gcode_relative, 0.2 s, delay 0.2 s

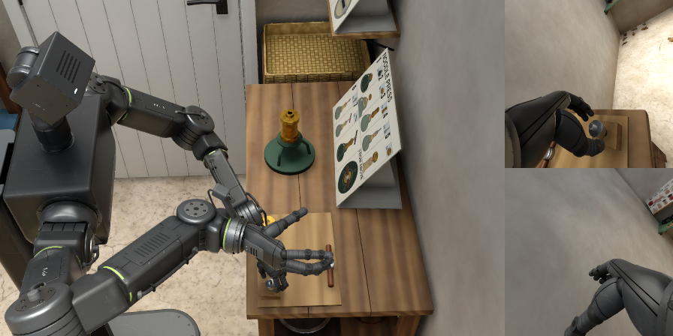R 525 -304 626, 96 27 -4, 27 -96 2, 81, tips 13 -10 103, 18 89 104, 3 90 105, -11 90 102, -24 88 86. L 468 -63 68, 0 0 -100, -62 78 0, 40, tips 13 -13 105, 20 -66 105, 5 -66 105, -8 -34 55, -18 -33 50. Base. Camera 410 -873 1473, 2 65 -76, 100 -8 -4

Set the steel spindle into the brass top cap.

T2 G91 G1 X0.4 Y0.4 Z-0.9 A0.0 B0.0 C0.0 S29.5
T2 M100 (thumb) 0.0 -2.0 0.0
T2 M100 (index) 0.0 2.0 0.0
T2 M100 (middle) 0.0 2.0 0.0
